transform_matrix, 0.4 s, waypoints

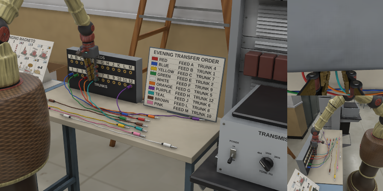R 704 225 120, 12 2 -99, 16 -99 0, 23. Base. Camera -649 -1320 803, 70 61 -36, 65 -76 -1
matrix: 0.980 0.157 0.125 0.704 0.156 -0.988 0.019 0.225 0.126 0.000 -0.992 0.120; gripper: 0.023
base: 0.000 0.000 0.000

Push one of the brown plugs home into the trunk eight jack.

matrix: 0.904 0.412 0.119 0.661 0.408 -0.911 0.052 0.248 0.130 0.002 -0.991 0.139
